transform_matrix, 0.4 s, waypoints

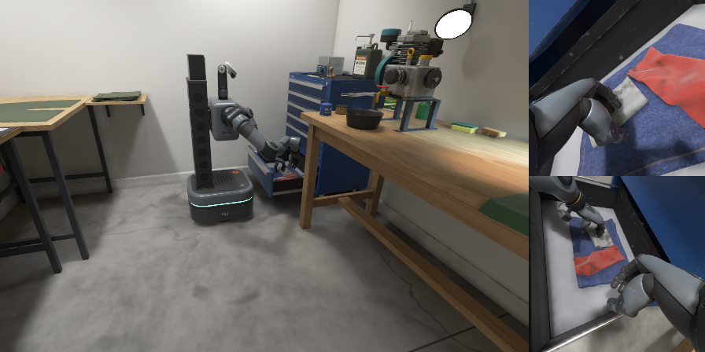R 517 -102 355, -27 -7 -96, 67 70 -25, 20, tips 17 29 124, 25 65 125, 6 65 124, -14 66 121. L 550 192 192, 3 0 -100, -100 -6 -3, 42, tips 17 -17 123, 26 -76 125, 6 -76 124, -15 -77 121. Base. Camera -227 -1806 1126, 28 86 -42, 96 -29 3
right matrix: -0.692 0.667 -0.275 0.517 0.707 0.703 -0.074 -0.102 0.144 -0.246 -0.959 0.355; gripper: 0.020; thumb: 0.017 0.029 0.124; index: 0.025 0.065 0.125; middle: 0.006 0.065 0.124; ring: -0.014 0.066 0.121
left matrix: 0.058 -0.998 0.034 0.550 -0.998 -0.058 0.004 0.192 -0.002 -0.035 -0.999 0.192; gripper: 0.042; thumb: 0.017 -0.017 0.123; index: 0.026 -0.076 0.125; middle: 0.006 -0.076 0.124; ring: -0.015 -0.077 0.121
base: 0.000 0.000 0.000

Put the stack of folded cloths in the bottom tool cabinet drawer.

right thumb: 0.017 0.028 0.124; ring: -0.014 0.065 0.121
left matrix: 0.058 -0.998 0.035 0.550 -0.998 -0.058 0.004 0.192 -0.002 -0.035 -0.999 0.188; thumb: 0.016 -0.017 0.123
